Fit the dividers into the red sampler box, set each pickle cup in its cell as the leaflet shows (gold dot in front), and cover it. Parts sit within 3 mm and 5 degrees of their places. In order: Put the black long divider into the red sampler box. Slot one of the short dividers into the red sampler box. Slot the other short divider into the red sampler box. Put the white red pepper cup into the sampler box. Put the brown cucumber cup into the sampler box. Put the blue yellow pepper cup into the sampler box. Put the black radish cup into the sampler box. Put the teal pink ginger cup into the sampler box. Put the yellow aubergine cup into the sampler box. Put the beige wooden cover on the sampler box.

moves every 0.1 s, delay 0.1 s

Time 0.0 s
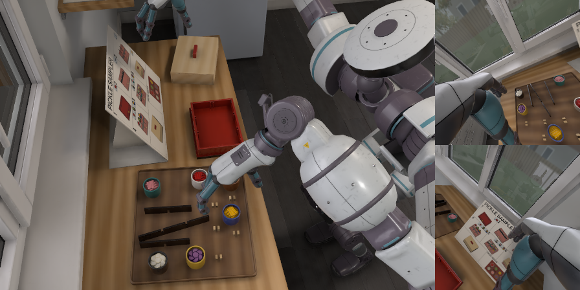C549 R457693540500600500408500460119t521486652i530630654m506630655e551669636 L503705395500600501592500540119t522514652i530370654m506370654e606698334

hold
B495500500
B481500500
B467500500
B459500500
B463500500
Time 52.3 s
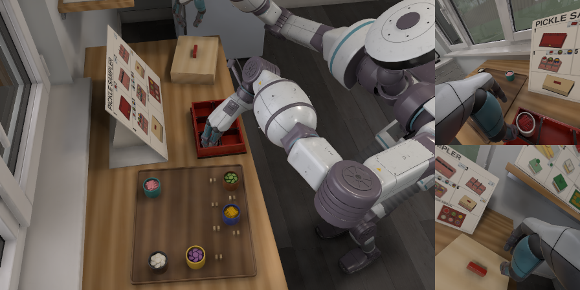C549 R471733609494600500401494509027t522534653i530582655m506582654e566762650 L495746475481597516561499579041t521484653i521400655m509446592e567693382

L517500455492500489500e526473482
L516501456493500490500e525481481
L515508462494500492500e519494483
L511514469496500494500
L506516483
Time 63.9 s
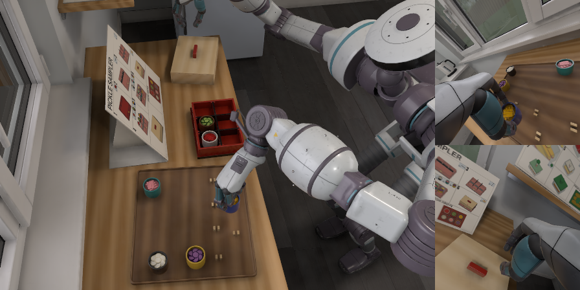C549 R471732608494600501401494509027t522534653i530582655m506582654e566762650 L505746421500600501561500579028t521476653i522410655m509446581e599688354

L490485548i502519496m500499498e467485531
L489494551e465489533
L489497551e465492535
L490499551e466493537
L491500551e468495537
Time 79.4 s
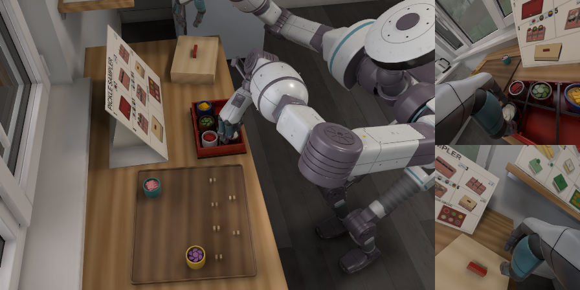C549 R471733609494600500401494509027t522534653i530582655m506582654e566762650 L509759490501600502562498579027t522475653i522409655m509446588e558683403

Lm500500496
hold
L500499500m500500496
L500498500
L499498500
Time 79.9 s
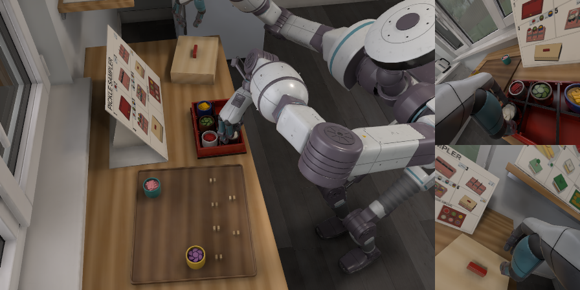C549 R471733609494600500401494509027t522534653i530582655m506582654e566762650 L509759490501600501562498579027t522475653i522409655m509446582e558683403

L499498501m500499498
L499499501500499500500
L500501501t502483497i502517497m500499499
L500502500t501492499i501508499
Lt500501500i500499500m500501501
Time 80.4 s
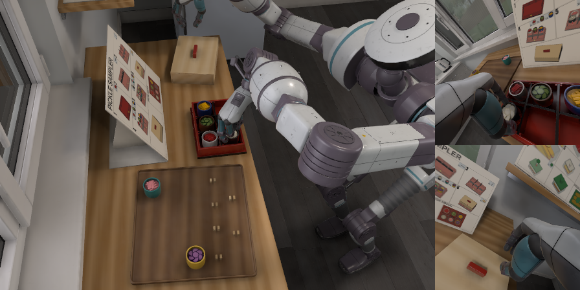C549 R471733609494600500401494509027t522534653i530582655m506582654e566762650 L508758491501600502561498579028t522475653i522409655m509445579e558683404

hold
L500500500
Lt500501500i500499500
Lt500502500i500499500
Lt500505500i500495500m500500502
Lm500500507
Li500497500m500501508
Lt499503500m500500508
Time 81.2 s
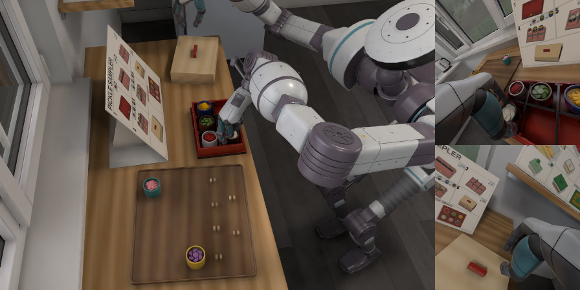C549 R471733609494600500401494509027t522534653i530582655m506582654e566762650 L508759490501600501561499579034t522479653i522403655m509446582e558683404

L500494500t499503500i499500500m500499506
L500486500t499504500
L495477496t500504500i500497500m499500503
L487473489e509485495
L475477480t500501500i500498500m500500501
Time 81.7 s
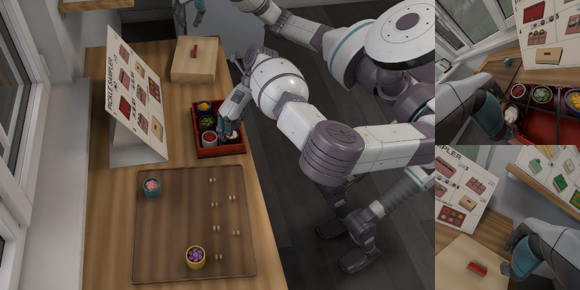C549 R471733609494600500401494509027t522534653i530582655m506582654e566762650 L507753490501600502561498579039t521483653i521402655m509446592e559681403

L466485472
L461492468
L459496467e505502489
L459499467499500501500
L460499468
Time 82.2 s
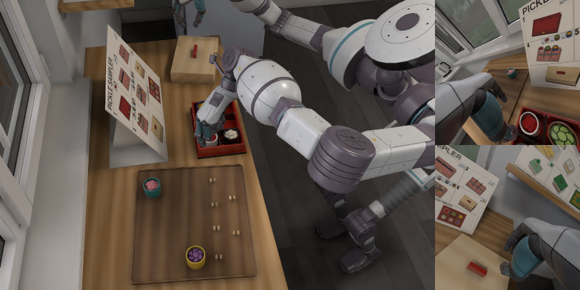C549 R470733609494600501401494509027t522534653i530582655m506582654e566762650 L490746476502600502561498579041t521485653i521400655m509446593e563680397

L460501467e501509492
L459501467e500507495
L459501467e499507497
L460501467e497507500
L460502467e496509501
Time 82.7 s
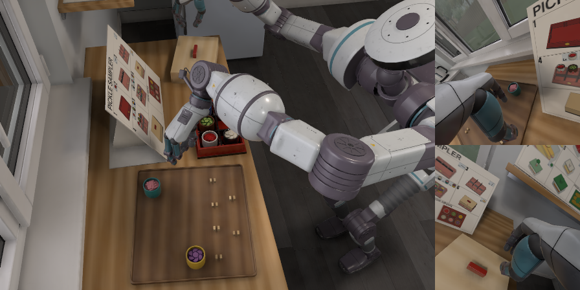C549 R471733609494600501401494509027t522534653i530582655m506582654e566762650 L468745459501600501561498579041t521485653i521400655m509446593e563683395

L460503468e494511503
L464508471e493512504
L470513476e493513504
L482517486
L493516495
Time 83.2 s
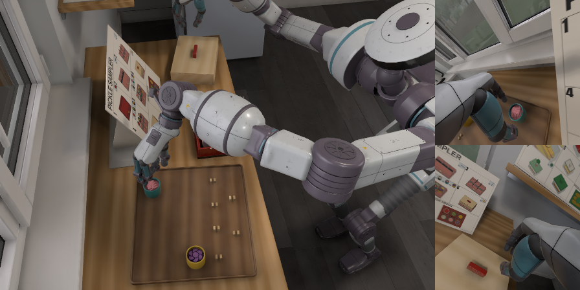C549 R471733609494600501401494509027t522534653i530582655m506582654e566762650 L448749443501600501561498579041t521485653i521400655m509446593e559689397

L499510500
L500505501
hold
hold
hold
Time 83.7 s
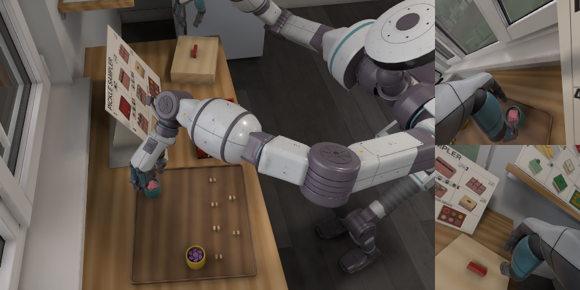C549 R471732609494600500401494509027t522534653i530582655m506582654e566762650 L446753442500600501561499579041t521484653i521400655m509446593e559692397

L500505501
L499509501
L499512501
L499512501
L500511500
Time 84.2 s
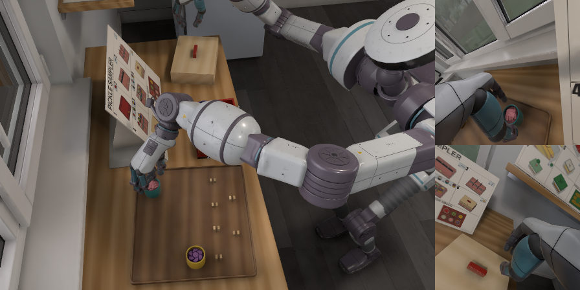C549 R471733609494600500401494509027t522534653i530582655m506582654e566762650 L446756442500600501561499579041t521484653i521400655m509446593e558694397

L500508500t500498500i500502500
L500505500t500494500i500505500e501498500
Lt500491500i501508500e500498501
L500500500t500490500i500505500
Lt500497500i500505500
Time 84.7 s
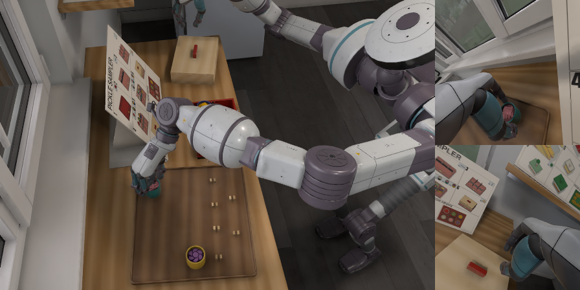C549 R471732609494600501401494509027t522534653i530582655m506582654e566762650 L446760442500600501561499579034t521479653i521405655m509446593e558695397

Lt500502500i500501500
Lt501496499i501508499m500500499
Lt501487498i502514498m500501496
Lt501482497i502518497
L500499500m500500496
L500494500t501480496i503519496m500500496
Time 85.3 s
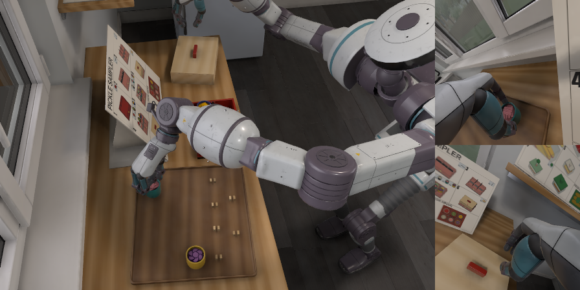C549 R471733609494600500401494509027t522534653i530582655m506582654e566762650 L446760442500600501561499579028t522476653i522409655m509446590e558695397

L500487500m500500496
L501476501m500500496
L503467503m500500496e504482503
L512463513e505477504
L522465525m500500496e507476503
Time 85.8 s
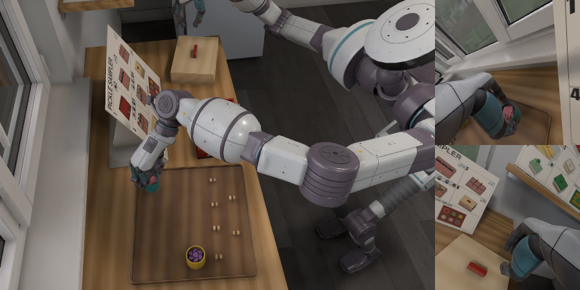C549 R470733609494600501401494509027t522534653i530582655m506582654e566762650 L446751442500600501561499579027t522475653i522410655m509446584e559691397

L530475534
L533486539
L535495541m500498499e501490506
L535499541e500490508
L536500541e498492510
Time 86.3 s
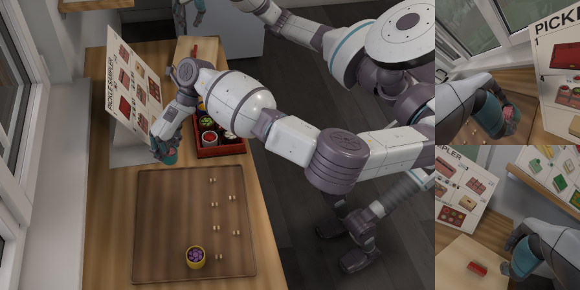C549 R471733609494600500401494509027t522534653i530582655m506582654e566762650 L462740460499600501561500579027t522475653i522410655m509446579e561682399

L536499542e498492511
L537500543e496492515
L537501542e495493517
L536501542e494495518
L536501542e494494520
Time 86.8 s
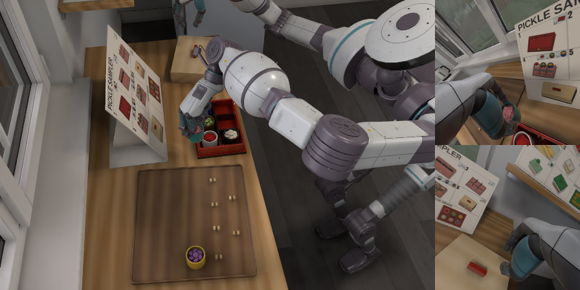C549 R471733609494600501401494509027t522534653i530582655m506582654e566762650 L481740481499600501561500579028t522475653i522410655m509444579e560677405

L536501542e493494523
L536502542e493495524
L533504539e493497524
L528506533e493499522
L519509522e494502515
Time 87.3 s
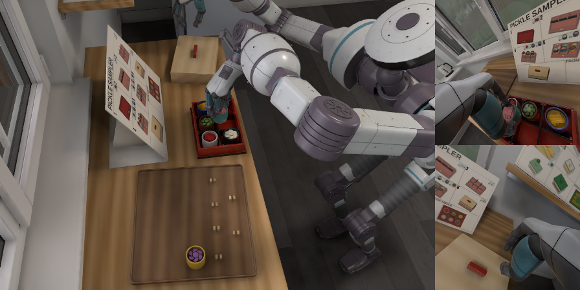C549 R471733609494600501401494509027t522534653i530582655m506582654e566762650 L500741503499600501561500579028t522475653i522410655m509444579e556675417

L509512510e495506507
L503510503e497505503
L500504501
hold
L500500500
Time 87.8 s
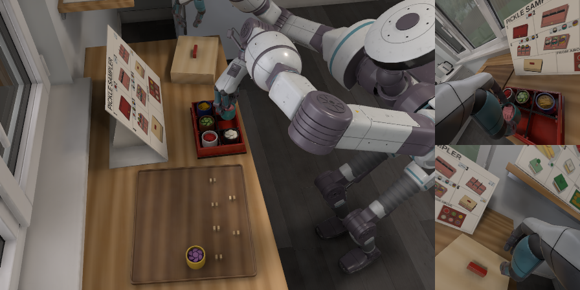C549 R470733609494600501401494509027t522534653i530582655m506582654e566762650 L505745509500600500561500579028t522475653i522410655m509444579e554676421

hold
hold
L501505500
L501511500
L500516500
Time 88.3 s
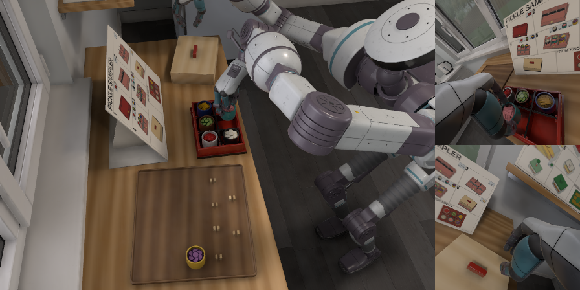C549 R471733609494600500401494509027t522534653i530582655m506582654e566762650 L506746509501600501561499579028t522475653i522410655m509444579e554676421

L500518500
L500519500
L500517500
L500513500e498504502
L500510500t501486498i501514498
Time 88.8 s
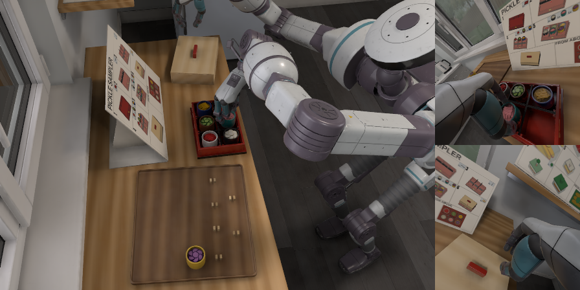C549 R471733609494600500401494509027t522534653i530582655m506582654e566762650 L506756509501600501561499579028t522475653i522410655m509444579e552682421

L500506500t500495499i500505499
Lt500501500i500499500
hold
L501500500t500501500
Li500499500
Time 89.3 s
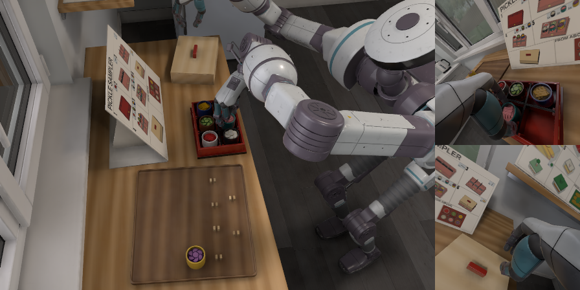C549 R471733609494600500401494509027t522534653i530582655m506582654e566762650 L506758509500600501561499579031t522477653i522408655m509444579e552682422

L500500500t500503500i500497500
Lt500505500i500495500m500501504
Lm500500507
L500499500t500502500m500500507
L500492500m500500507
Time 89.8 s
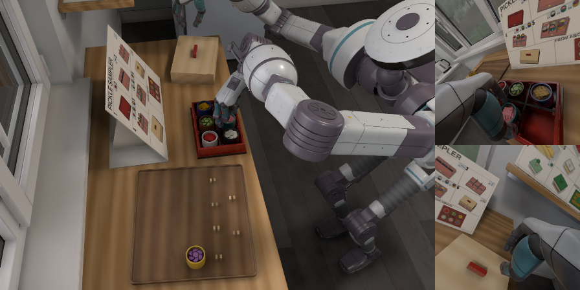C549 R471733609494600500401494509027t522534653i530582655m506582654e566762650 L506758509500600501561499579038t521482653i522403655m509445584e552683422

L500484498t500501500i500499500m500501506
L498477489t500502500i500497500m500501505
L496474477
L493479463e516488468
L491488453m500500501e518493461
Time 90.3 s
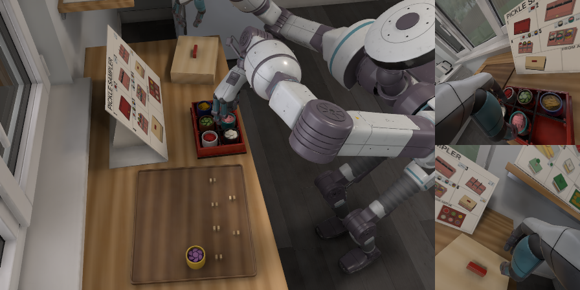C549 R471733609494600500401494509027t522534653i530582655m506582654e566762650 L504748502500600501561499579040t522484653i522400655m509446592e555679417

L490494448e518500459
L489497448e519502459
L490499449e520502462
L490500449e521503463
L490500448e521506464
